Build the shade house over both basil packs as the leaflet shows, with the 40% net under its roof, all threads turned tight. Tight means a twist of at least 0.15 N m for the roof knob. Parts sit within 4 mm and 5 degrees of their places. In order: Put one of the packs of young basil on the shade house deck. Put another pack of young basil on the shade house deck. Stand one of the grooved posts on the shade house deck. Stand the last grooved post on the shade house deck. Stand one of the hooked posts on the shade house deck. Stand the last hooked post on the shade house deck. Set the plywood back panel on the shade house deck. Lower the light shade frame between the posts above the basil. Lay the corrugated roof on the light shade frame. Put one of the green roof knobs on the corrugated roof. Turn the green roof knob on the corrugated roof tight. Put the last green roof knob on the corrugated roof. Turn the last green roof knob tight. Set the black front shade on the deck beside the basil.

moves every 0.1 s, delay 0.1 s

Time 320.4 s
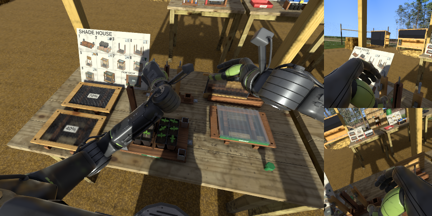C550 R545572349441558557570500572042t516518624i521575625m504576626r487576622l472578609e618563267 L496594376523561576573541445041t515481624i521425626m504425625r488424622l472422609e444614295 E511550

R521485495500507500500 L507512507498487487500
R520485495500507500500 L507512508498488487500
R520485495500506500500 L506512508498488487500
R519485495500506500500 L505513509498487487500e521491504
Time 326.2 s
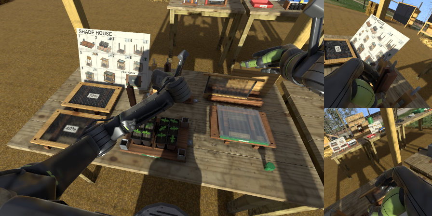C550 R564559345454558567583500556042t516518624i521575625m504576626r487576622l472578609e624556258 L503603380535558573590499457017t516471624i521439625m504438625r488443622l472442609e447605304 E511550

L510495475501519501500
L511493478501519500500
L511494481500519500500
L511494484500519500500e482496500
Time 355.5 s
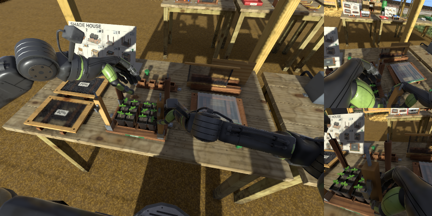C550 R498613334436576513521501598017t515530624i522562625m504563625r487557622l472558609e597586281 L476574336568572489483501401042t515482624i521425626m503424625r487424622l472422610e377567281 E511550

R501513499e499504498
R501513499
R501511499
R500509499501500499500
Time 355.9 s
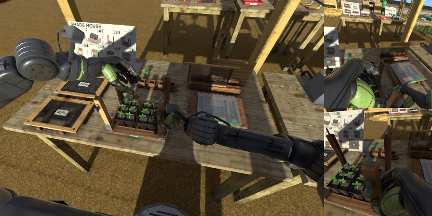C550 R498619334436576513521502598017t515530624i522562625m504563625r487557622l472558609e597587280 L476574336568572489483501401042t515482624i521425626m503424625r487424622l472422610e377567281 E511550

R500508498
R501504498500500500500
R501500499
hold
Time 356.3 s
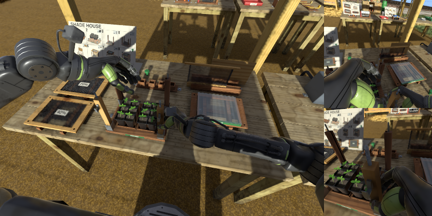C550 R498621334436576513521501598017t515530624i522562625m504562625r487557622l472558609e596589279 L476574336568572489483501401042t515482624i521425626m503424625r487424622l472422610e377567281 E511550

hold
Rt500507498i500496499m500497499
Rt500501500i500500501m500499500
Rt500498500i500502500m500502500r500502500l500502500
Rt500496500i500504500m500504500r500505500l500505500
Rt500490500i500511500m500512500r500516500l499514500
Rt500490500m500511500l498516500
Rt500493500i499507500l500512500
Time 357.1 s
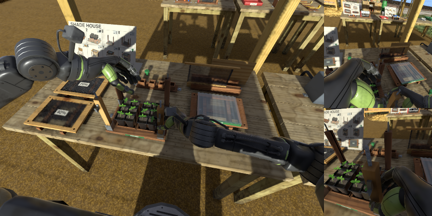C550 R498622334436576513521501598028t515524624i522568625m504568626r487564622l472565609e596589279 L476574336569572489483501401042t515482624i521425626m503424625r487424622l472422610e377567281 E511550

Rt500498500r500506500l502506500
hold
Rl501501500
R504496498
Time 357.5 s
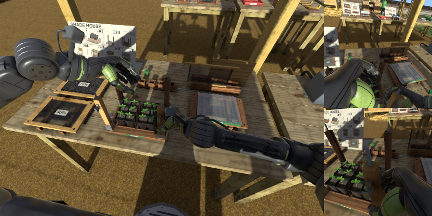C550 R498622334436576513521501598042t515518624i521575625m504575626r487575622l472577609e596589279 L476574336568572489483501401042t515482624i521425626m503424625r487424622l472422610e377567281 E511550

R509490497
R513484497
R516481496
R516481496e515484496
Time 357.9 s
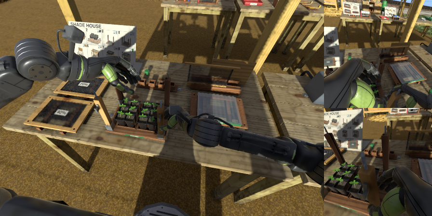C550 R501618333436576513521501598042t515518625i521575625m504575626r487576622l473578609e599587278 L476574336569572489483501401042t515482624i521425626m503424625r487424622l472422610e377567281 E511550

R514483497
R509489497
R504495498
hold
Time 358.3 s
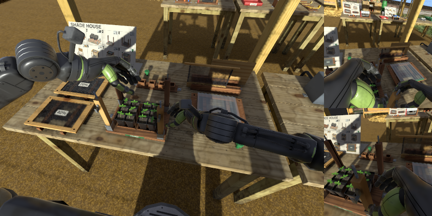C550 R507612332436576513521501598042t515518625i521575625m504575626r487576622l473578609e604582277 L476574336568572489483501401042t515482624i521425626m503424625r487424622l472422610e377567281 E511550

hold
R501499499
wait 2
B506498500
B516496500
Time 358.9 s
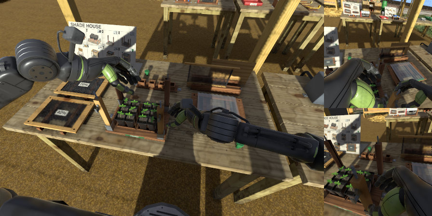C550 R507612332436576513521501598042t515518625i521575625m504575626r487576622l473578609e605582277 L476574336568572489483501401042t515482624i521425626m503424625r487424622l472422610e377567281 E511550

R502500501 B527494500
B536491499
B545489499
B550488499
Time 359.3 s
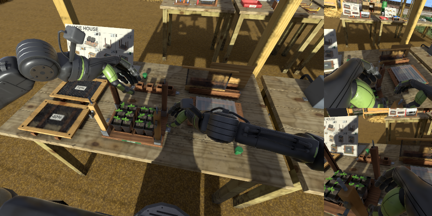C550 R507611333436576513521501598042t515518625i521575625m504575626r487576622l473578609e606582278 L477574336569572490483502401042t515482624i521425626m503424625r487424622l472422610e378568283 E511550

B552487499
B552487499
B550488500
B545489500
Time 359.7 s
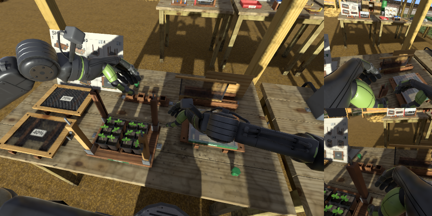C550 R507612332436576513521501598042t515518625i521575625m504576626r487576622l473578609e605582276 L476574336568572489483501401042t515482624i521425626m503424625r487424622l472422610e377567281 E511550

B538491499
B529493499
B519495500
hold
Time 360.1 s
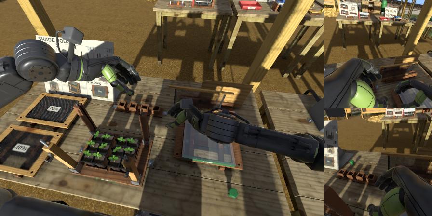C551 R507612331436576513521501598042t515518625i521575625m504576626r487576622l473578609e604582275 L476574335568572489483501401042t515482624i521425626m503424625r487424622l472422610e376567279 E511550

hold
hold
hold
hold
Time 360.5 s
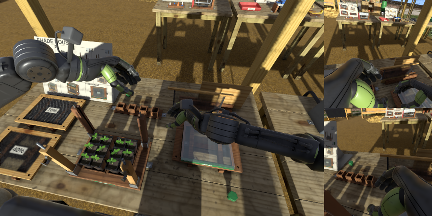C550 R507611332436576513521501598042t515518625i521575625m504575626r487576622l473578609e605582277 L476574335568572489483502401042t515482624i521425626m503424625r487424622l472422610e376567281 E511550

hold
hold
hold
hold
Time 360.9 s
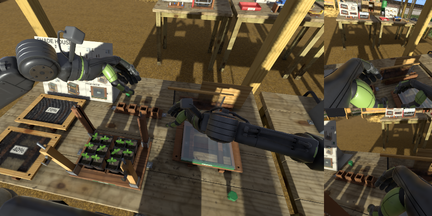C550 R507612332436576513521501598042t515518625i521575625m504576626r487576622l473578609e605582276 L476574336568572489483501401042t515482624i521425626m503424625r487424622l472422610e377567281 E511550

hold
R510492507t500506500i500495500m500494500r500494500l500495500
R521485516
R530480523499500499500t500501500i500499500m500499500l500495500
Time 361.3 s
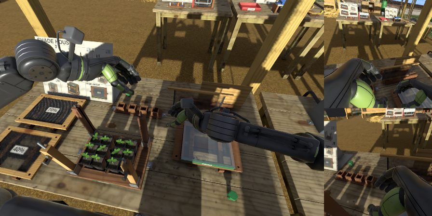C550 R508610333436576513521501598039t515520625i521574625m504574626r487575622l472576609e606581276 L476574336569572489483501401042t515482624i521425626m503424625r487424622l472422610e377567281 E511550

R534478527t500506499i500497499m500498499l500498500
R535478531500500499500t499500500i500499500m500499500
R535480532500500499500t500505499i500497499m500497499e510477497
R536483533499500499500t501509498i500495499m500496499e508478498
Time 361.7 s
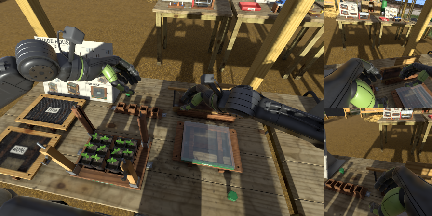C550 R522602345437577512521502598029t515525624i521570625m504570625r487570622l472572609e612571274 L476574336568572489483501401042t515482624i521425626m503424625r487424622l472422610e377567281 E511550

R537486534t500499500i500500501m501500500e504484500
R537490534500500499500i500502501m500501501e502488501
R537493534500500499500
R538496534500500499500
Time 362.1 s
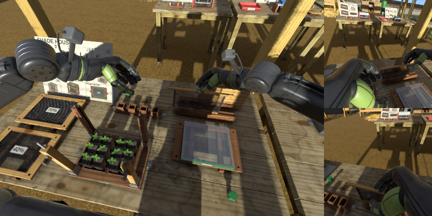C550 R537596360438577511521503598027t515527624i521569625m504569625r487570622l472572609e614564274 L476574336568572489483501401042t515482624i521425626m503424625r487424622l472422610e377567281 E511550

R539498533500500499500
R541502530500500499500
R542506526500499499500
R544512521
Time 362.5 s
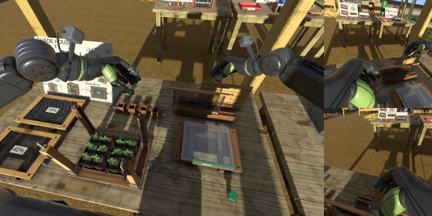C550 R554595375438578510520503598029t515525624i521569625m504569626r487570622l472572609e612563276 L476574336568572489483501401042t515482624i521425626m503424625r487424622l472422610e376567281 E511550

R543517516501500499500
R534520508501500498500
R524518503
R512510500
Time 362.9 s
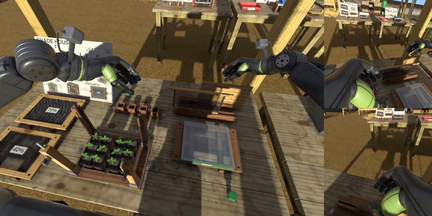C550 R572602382439579510519503598029t515525624i521569625m504569626r487570622l472572609e609567278 L476574335568572489483501401042t515482624i521425626m503424625r487424622l472422610e376567281 E511550

hold
R500499498500500500500
hold
hold
hold
